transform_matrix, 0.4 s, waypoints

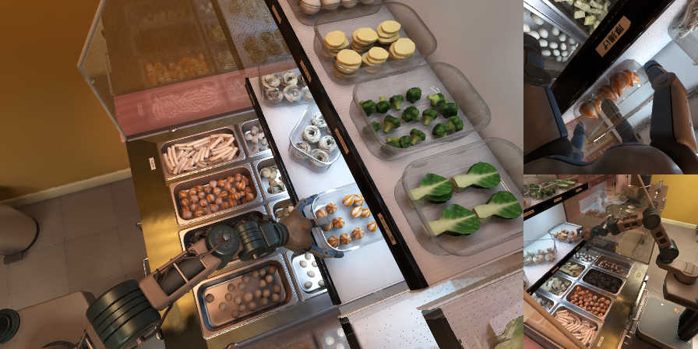R 861 117 48, 89 0 -46, 46 0 89, 99, tips 0 -126 136, 84 0 161, 0 -8 142, -85 0 160. Camera 561 -25 879, 20 38 -91, 94 -33 7
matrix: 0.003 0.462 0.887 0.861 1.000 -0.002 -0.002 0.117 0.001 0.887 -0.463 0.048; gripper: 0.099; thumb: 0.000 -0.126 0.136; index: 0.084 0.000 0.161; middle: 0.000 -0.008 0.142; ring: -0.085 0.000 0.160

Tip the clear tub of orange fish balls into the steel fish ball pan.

matrix: 0.003 0.437 0.900 0.843 1.000 0.003 -0.005 0.117 -0.005 0.900 -0.437 0.079; gripper: 0.084; thumb: 0.000 -0.126 0.135; index: 0.068 0.000 0.164; middle: 0.000 -0.017 0.133; ring: -0.068 0.000 0.164
